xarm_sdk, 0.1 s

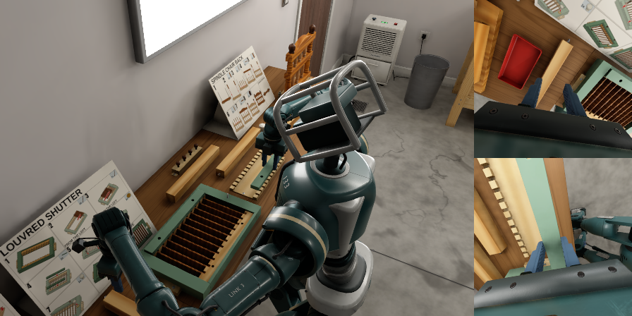R 289 -261 120, 0 1 -100, -100 1 0, 32. L 410 414 186, 1 0 -100, 27 -96 0, 43. Base. Camera -104 829 1075, 34 -70 -63, -89 -46 3
right.set_servo_cartesian([289.3, -261.5, 120.2, -179.8, 0.3, -90.5])
right.set_gripper_position(246)
left.set_servo_cartesian([410.1, 413.5, 185.7, -179.9, -0.5, 15.5])
left.set_gripper_position(331)
base.move(0.0, 0.0, 0.0)

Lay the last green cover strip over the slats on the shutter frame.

right.set_servo_cartesian([292.8, -206.4, 120.0, -179.7, 0.7, -90.5])
right.set_gripper_position(0)
left.set_servo_cartesian([410.0, 413.7, 185.4, -179.9, -0.4, 15.5])
base.move(-0.2, 0.0, 0.0)
